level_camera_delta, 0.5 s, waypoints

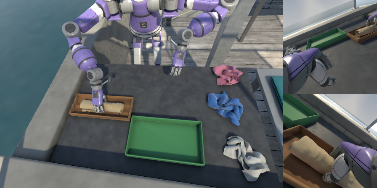R -324 824 432, 3 100 0, -14 0 -99, 47, tips 16 16 124, 21 79 126, 4 78 125, -13 76 122. L 115 745 623, -24 97 2, 9 0 100, 32, tips 14 -23 124, 21 -71 126, 4 -71 125, -13 -71 122. Base. Camera 1647, -9 85 52, 99 11 0

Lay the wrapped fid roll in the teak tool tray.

R500500501500500500507t499496500i500502500m500503500r501506499 L500500500500500500501t500500500i500500500m500500500r500501500 B500500500
